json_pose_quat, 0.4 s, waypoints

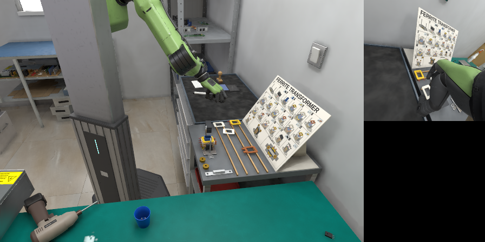R 240 -478 955, 11 -7 -99, -26 -96 4, 31, tips 16 15 107, 16 78 108, 6 43 74, -10 41 66. Base. Camera -805 -728 1519, 77 33 -54, 39 -92 -1
{"arm": {"position": [0.240, -0.478, 0.955], "rotation": [0.030, 0.989, -0.129, 0.060], "gripper": 0.031, "thumb": [0.016, 0.015, 0.107], "index": [0.016, 0.078, 0.108], "middle": [0.006, 0.043, 0.074], "ring": [-0.010, 0.041, 0.066]}, "base": [0.000, 0.000, 0.000]}

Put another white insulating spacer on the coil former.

{"arm": {"position": [0.236, -0.478, 0.955], "rotation": [0.028, 0.990, -0.125, 0.063], "gripper": 0.030, "index": [0.016, 0.079, 0.107], "middle": [0.006, 0.044, 0.075], "ring": [-0.010, 0.041, 0.065]}, "base": [0.003, 0.000, -0.062]}
